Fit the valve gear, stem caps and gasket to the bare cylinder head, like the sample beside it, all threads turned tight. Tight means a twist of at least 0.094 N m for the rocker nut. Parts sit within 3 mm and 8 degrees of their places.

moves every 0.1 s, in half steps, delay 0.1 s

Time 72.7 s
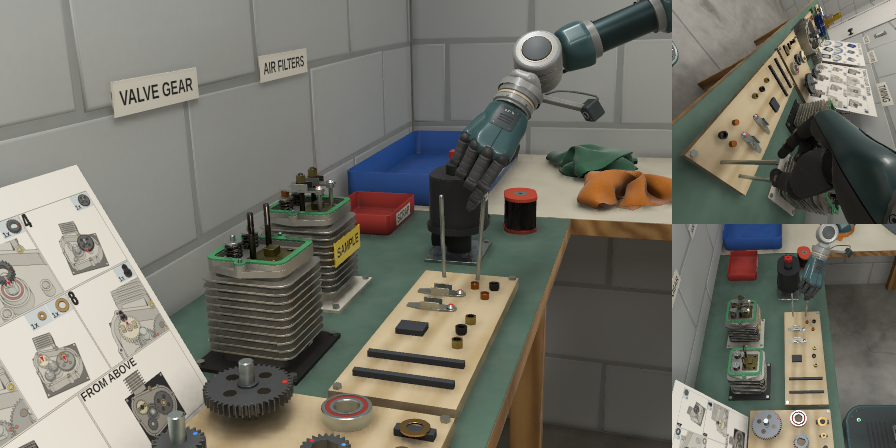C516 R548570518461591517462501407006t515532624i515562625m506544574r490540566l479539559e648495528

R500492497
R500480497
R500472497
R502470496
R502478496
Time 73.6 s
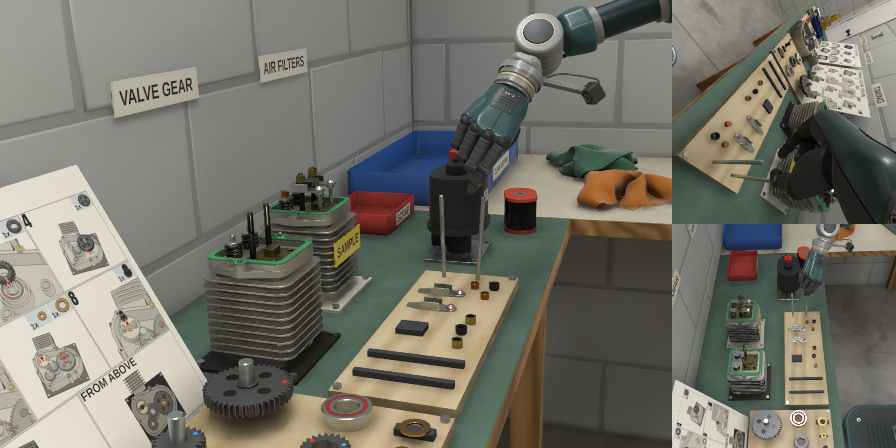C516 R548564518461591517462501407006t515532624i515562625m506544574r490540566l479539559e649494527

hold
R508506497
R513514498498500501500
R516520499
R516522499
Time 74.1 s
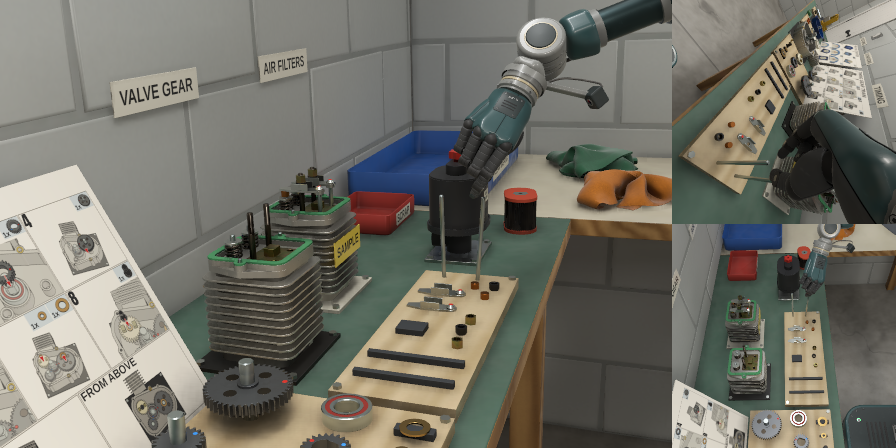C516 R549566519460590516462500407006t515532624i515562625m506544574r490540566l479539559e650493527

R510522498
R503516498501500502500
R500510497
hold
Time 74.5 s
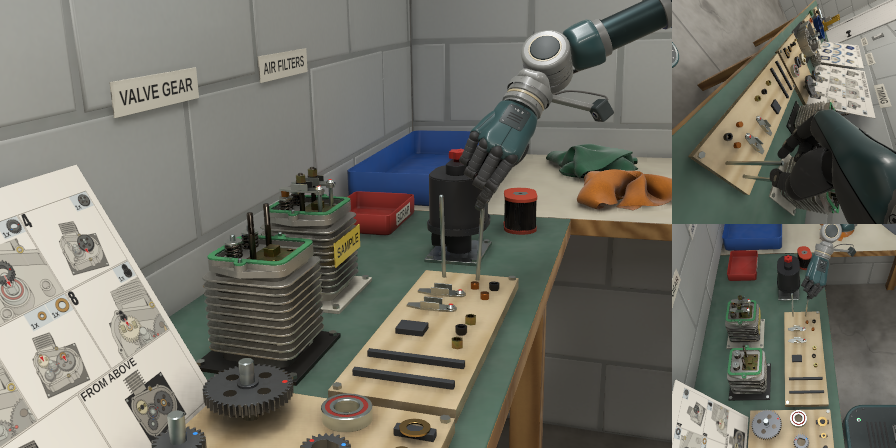C516 R551570519460590516462500407006t515532624i515562625m506544574r490540566l479539559e650493527

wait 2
Rt500505500i500495500
hold
Rt500505500i500495500
Rt500505500i501494500
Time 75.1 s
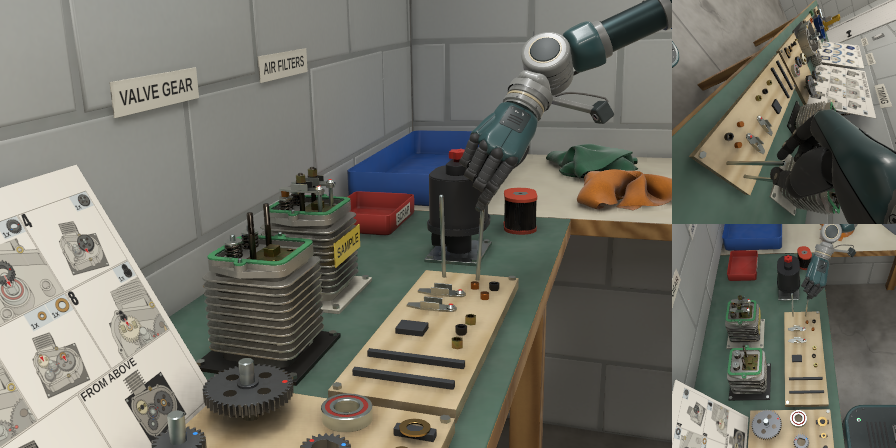C516 R551571519460590516462500407001t515535624i516559626m506544574r490540566l479539559e650493527

Rt500504500i501495500
Rt500501500
Rt501505498i501495498m500500499r500500499
Rt501507497i501493497m500500497r500500497l501500497
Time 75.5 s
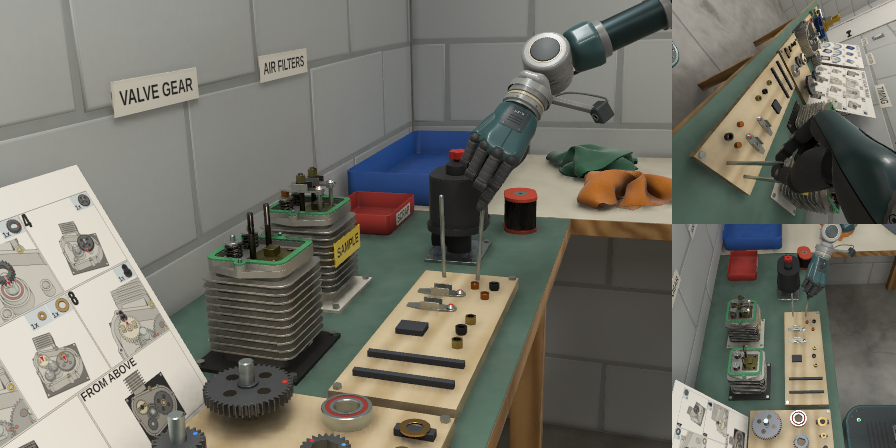C516 R551571519460590516462500407000t515537625i516556626m506544574r490540566l479539559e650493527

Rt501509497i501493497
Ri501492498m500500497r500500497
Rm500500497r500500497l500500497
Rm500500497
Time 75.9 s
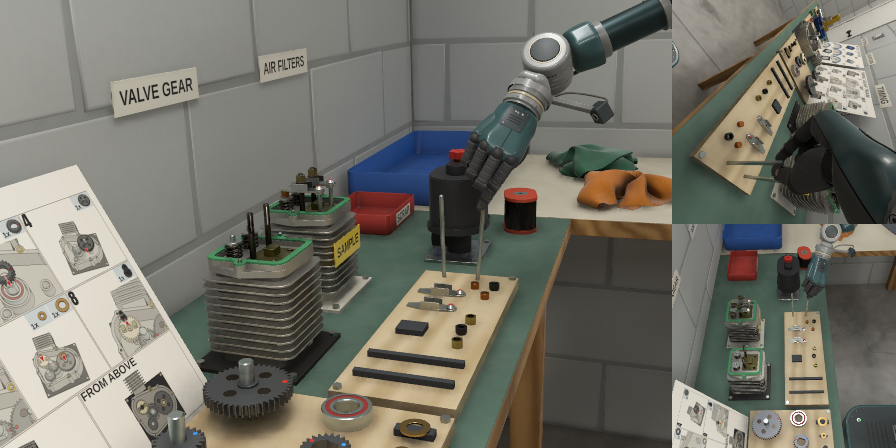C516 R551571519460590516462500407000t515538624i516555626m506544571r491540563l479539557e650493527

Rm500500497r500500497l500501498
R500492497
R500478497m500500497r499501498l500501499
R495462493
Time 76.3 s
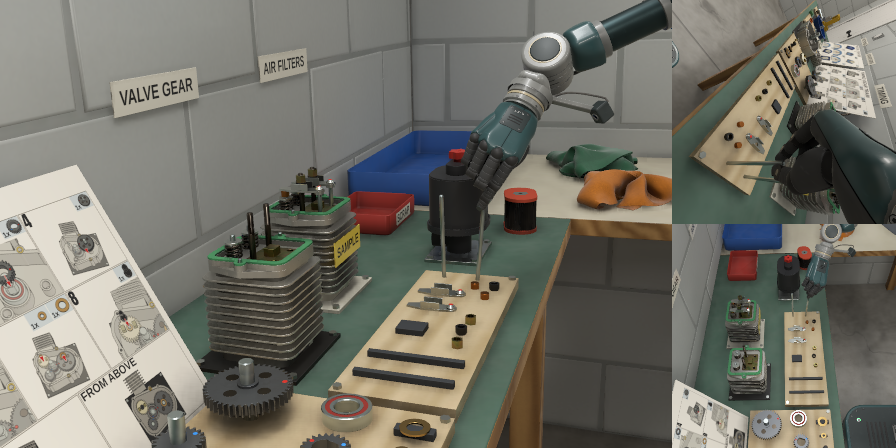C516 R551570519460590516462500407000t515538624i516555626m506544568r491540560l479540554e650493527

R489446488
R474430477498500501500
R458414464497500500500r500502499l500501499
R440410452
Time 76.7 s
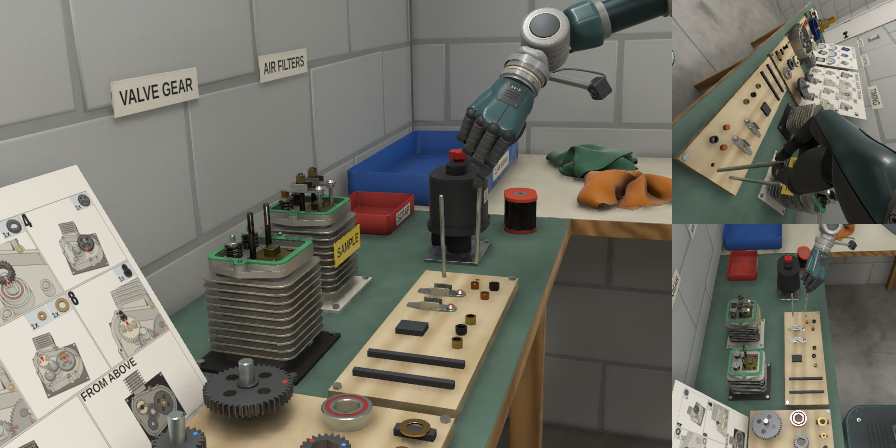C516 R548560517460590516462499407000t515538624i516555626m506544566r490540559l478540554e651492526

R428412443497500500500
R418426435497500500500
R412440430497498500500e400536528
R407454426497500500500
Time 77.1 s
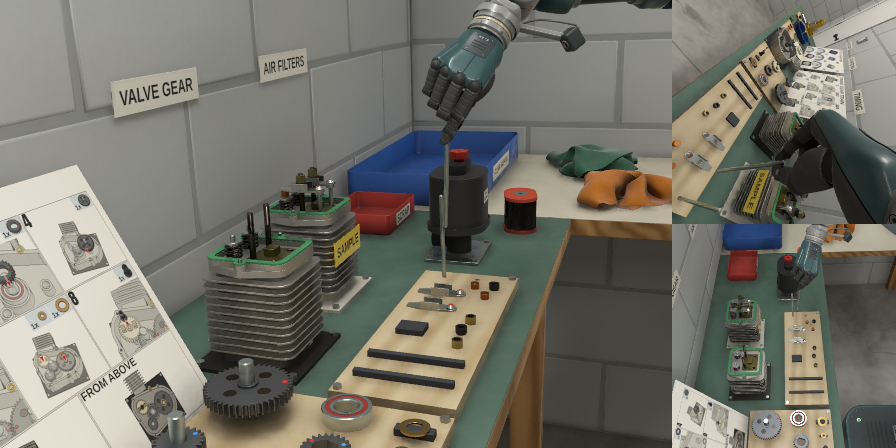C516 R534543506460591514462498407000t515538624i516555626m506544566r490542558l478541553e640499531

R403462424497500500500
R405472423
R405474423497500500500
R408478425
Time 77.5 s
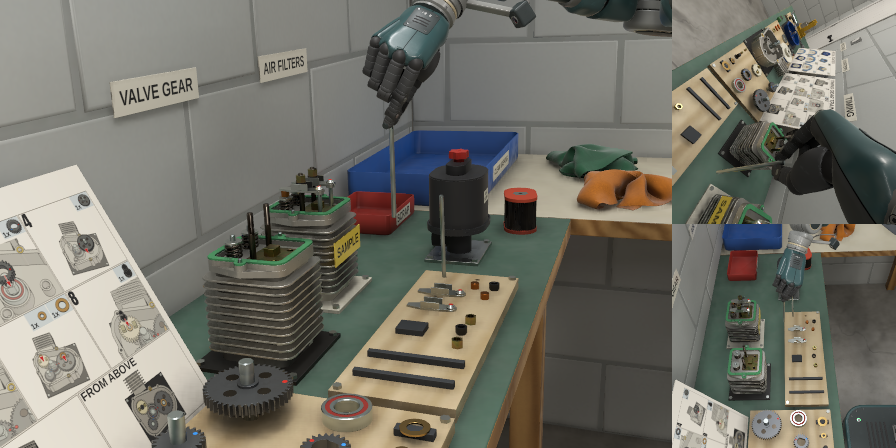C516 R514535491461591512463496407000t515538624i516555626m506544566r490542558l478541553e614505534

R411480428498500501500
R417486434498500501500e400500475
R422494437
R427498441498500501500
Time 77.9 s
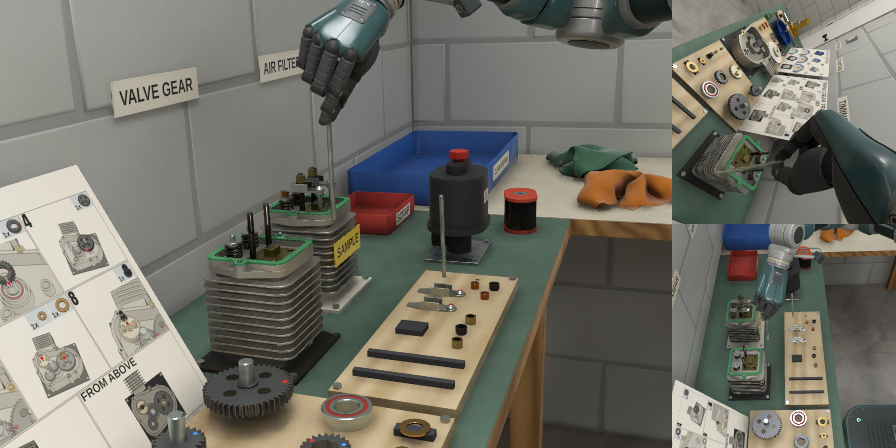C516 R495531477462592511462495407000t515538624i516555626m506544566r490542558l478541553e590507530

R434504444
R447510456
R472520473
R492522489
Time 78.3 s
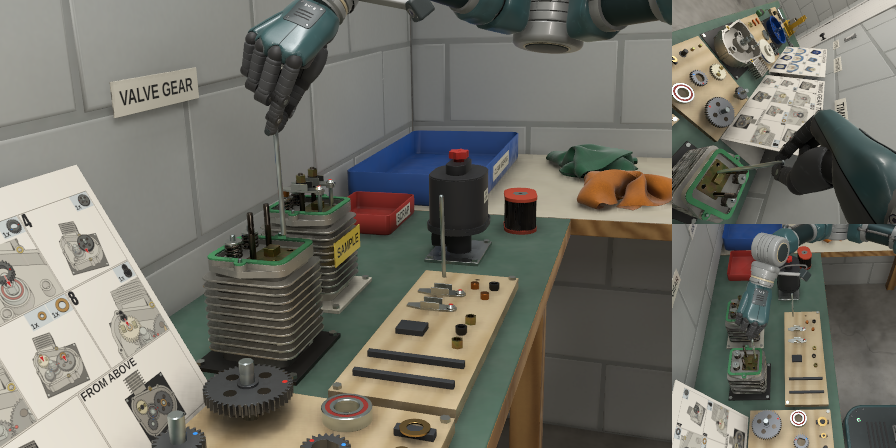C516 R481532466462592510462494407000t515538624i516555626m506544566r490542558l478541553e574508523

hold
hold
hold
Rt502507498i501492497
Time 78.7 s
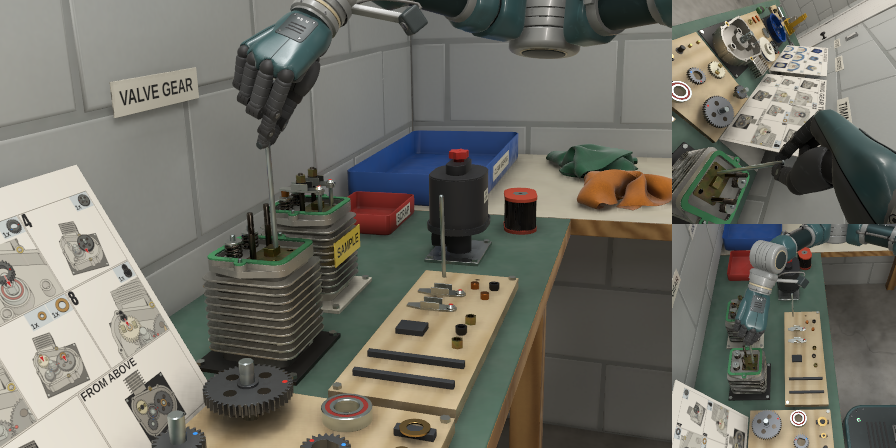C516 R479535465461592510462494408000t515538624i516555626m506544566r490542558l478541553e573509522

hold
hold
hold
hold
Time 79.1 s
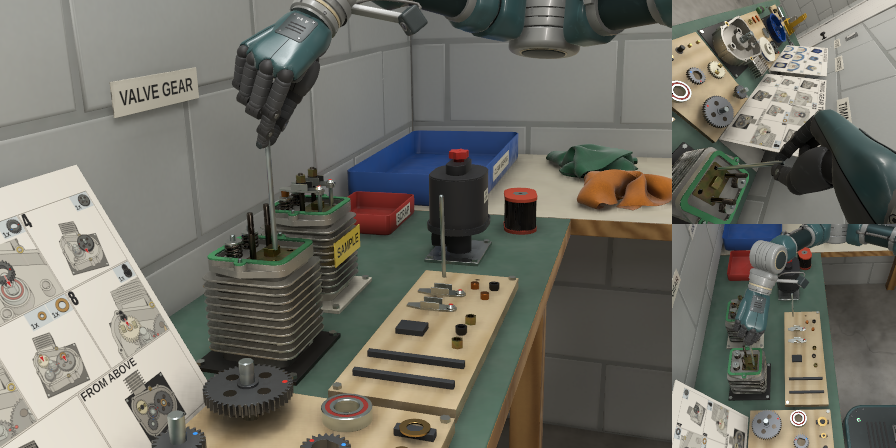C516 R479535465461592510462494408000t516538624i516554626m506544566r490542558l478541553e573509522

hold
R503500498
hold
hold
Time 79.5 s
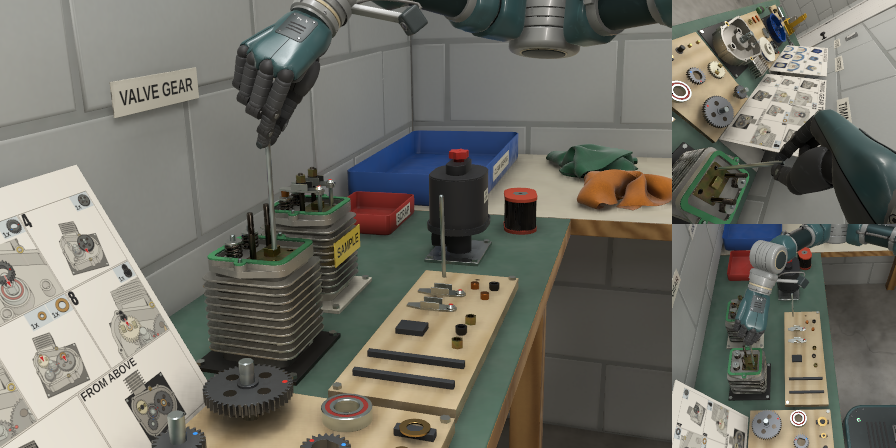C516 R479535465461592510462494408000t516538624i516554626m506544566r490542558l478541553e573509522

hold
R499506496
R498512494
R498514494
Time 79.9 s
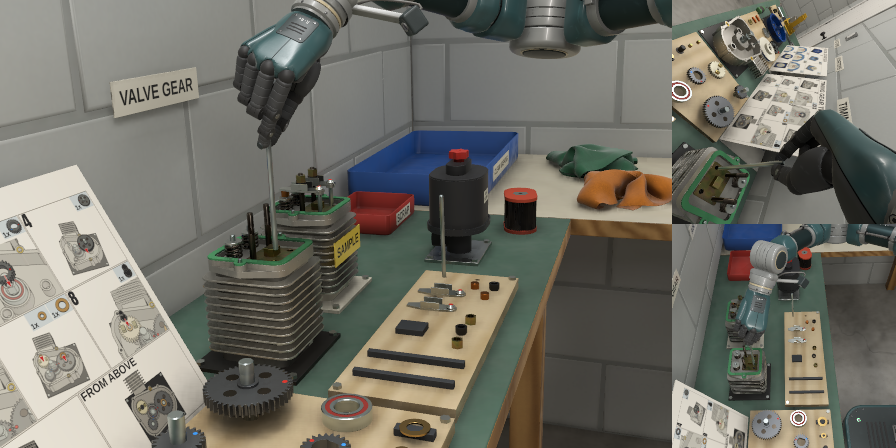C516 R480535465461592510462494408000t516538624i516554626m506544566r490542558l478541553e573509522

R499512496
R502510496
R502508496
hold
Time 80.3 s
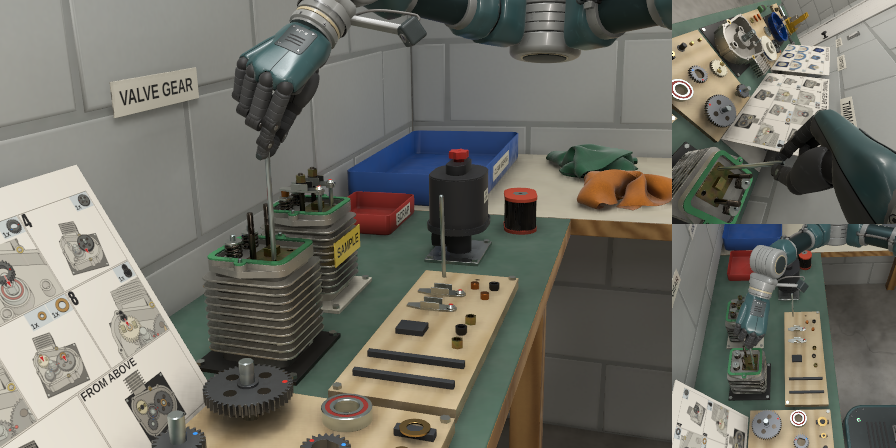C516 R479538465461592510462494408000t516538624i516554626m506544566r490542558l478541553e573511522

hold
hold
R502514499497500500500
R500530500
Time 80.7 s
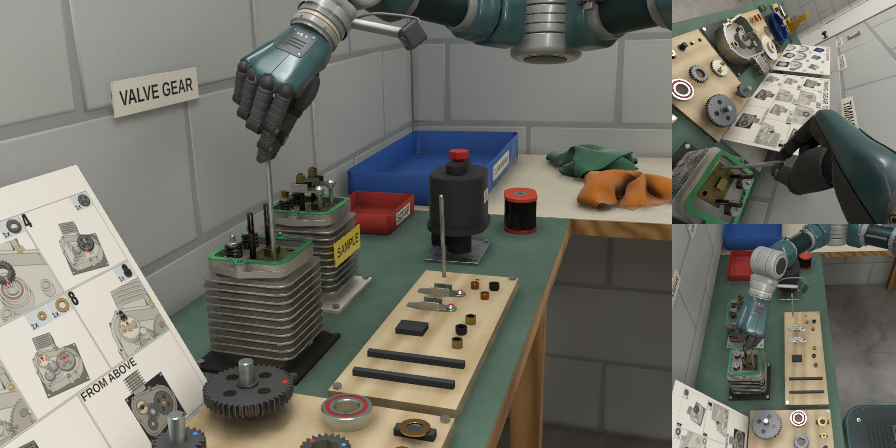C516 R479539465461592510462494408000t516538624i516554626m506544566r490542558l478541553e573511522

R500548503496500498500e507518500
R498556501
R502566499
R502570496
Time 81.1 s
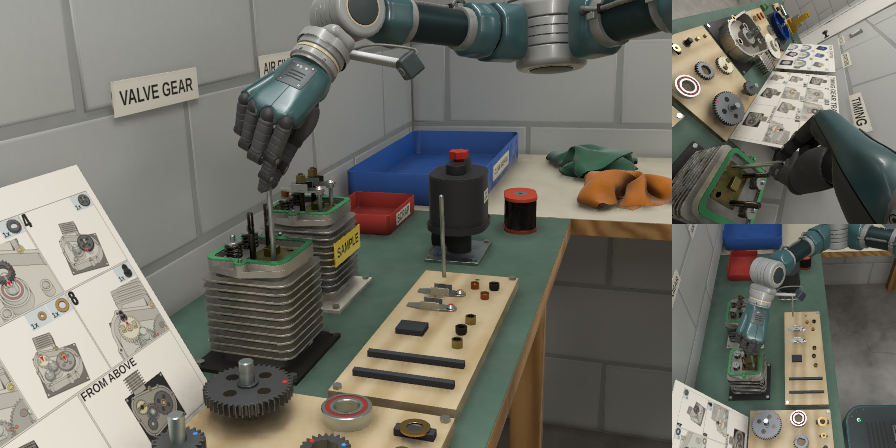C516 R479548465462592507462492408000t516538624i516554626m506544566r490542558l478541553e575515522

R502566496
R500560497
R502544496
R502528496
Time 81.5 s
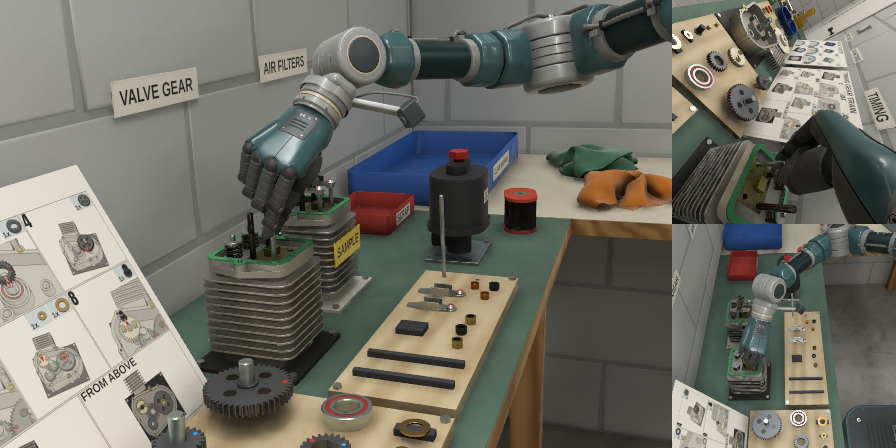C516 R479563465462592507462492408000t516538624i516554626m506544566r490542558l478541553e576521521

Rt500507498
R500502497
hold
hold
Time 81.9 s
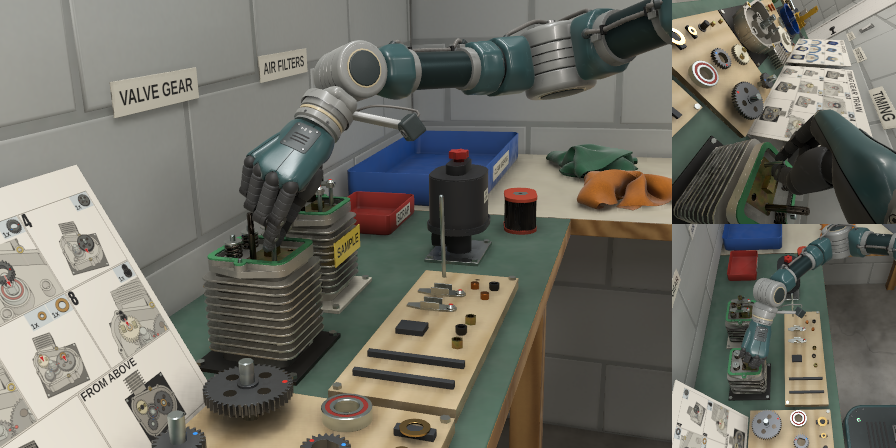C516 R479565465462592507463492408000t515538624i516554626m506544566r490542558l478541553e576523520

hold
Rt501504499i501496499
Rt501500500i500499500
Rt500499500i500501500
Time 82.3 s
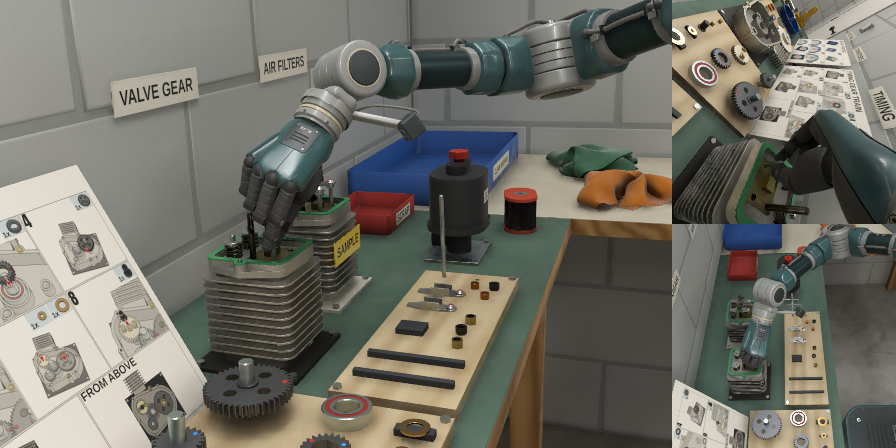C516 R479565465462592507463492408000t515537624i516555626m506544566r490542558l478541553e576523520

Rt500498500i500501500
Rt500498500i500502500
Rt500497500i500503500
Rt500495500i499507499m500500502r500499502l500499502
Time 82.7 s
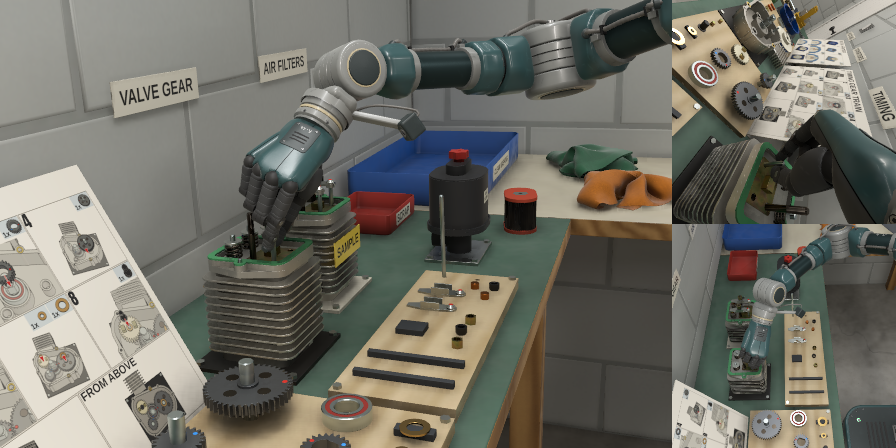C516 R479565465462592507463492408000t515535625i516556626m506544566r490542558l478541553e576523520

Rt500497500m500501504r500499505l500499504
Ri499504500m500500504r500500504
Rm500501504r500500503l500500503
Rm500500502r500500502
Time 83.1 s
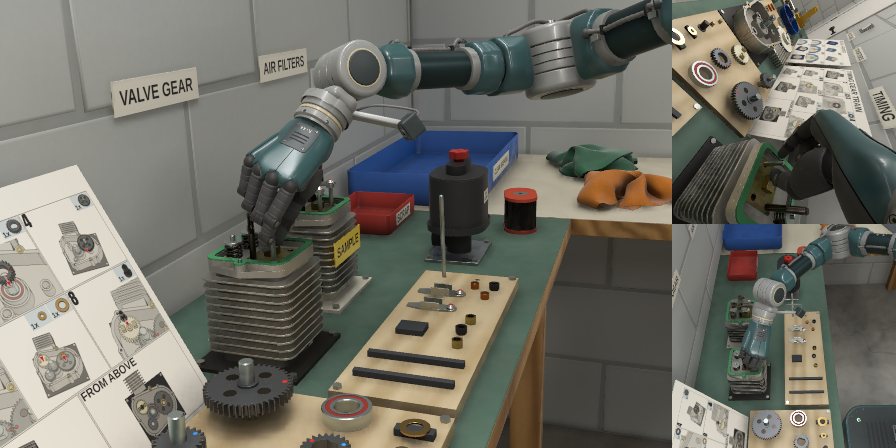C516 R479565465462592507463492408007t515532625i515562625m506544569r490541562l478540556e576523520

Rm500500502r500500502l501500502
R505490497m500500502r500500502
R511472495
R529464514m500500502r500499501l500499501
R555474544503500500500r500499501e558478535
